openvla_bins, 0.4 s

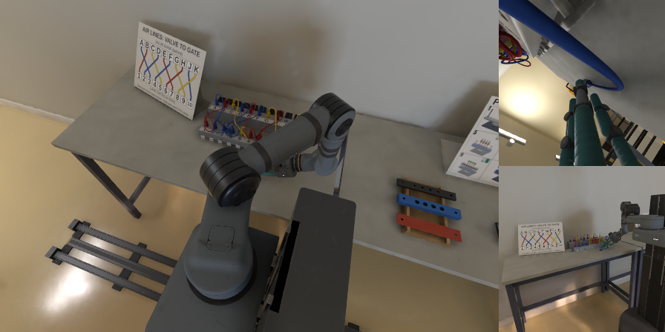R -20 -4 934, -89 3 45, 38 61 70, 30. Base. Camera 797, 0 -57 -82

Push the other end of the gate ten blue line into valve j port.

121 131 138 128 128 127 51 128 128 128
